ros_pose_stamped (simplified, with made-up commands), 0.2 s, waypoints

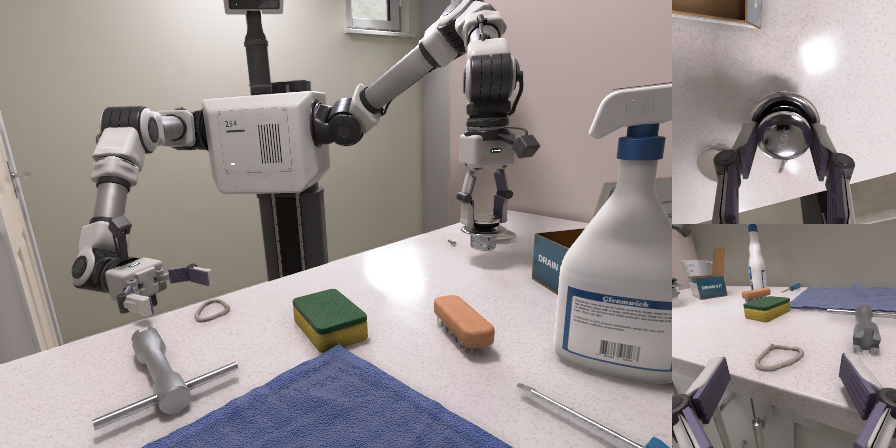R 706 119 25, 31 95 0, 95 -31 0, 96. L 492 561 83, 1 -1 -100, 43 -90 1, 48. Camera 1187 478 262, -94 -23 -26, -22 97 -6
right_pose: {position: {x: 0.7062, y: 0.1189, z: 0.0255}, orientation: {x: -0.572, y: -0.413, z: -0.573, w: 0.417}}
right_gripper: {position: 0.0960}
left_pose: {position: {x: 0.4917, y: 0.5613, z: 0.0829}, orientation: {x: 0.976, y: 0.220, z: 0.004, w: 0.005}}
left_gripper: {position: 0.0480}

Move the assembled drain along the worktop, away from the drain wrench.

right_pose: {position: {x: 0.7067, y: 0.1184, z: 0.0252}, orientation: {x: -0.571, y: -0.413, z: -0.573, w: 0.417}}
left_pose: {position: {x: 0.4895, y: 0.5660, z: 0.0641}, orientation: {x: 0.975, y: 0.223, z: 0.002, w: -0.001}}
left_gripper: {position: 0.0387}
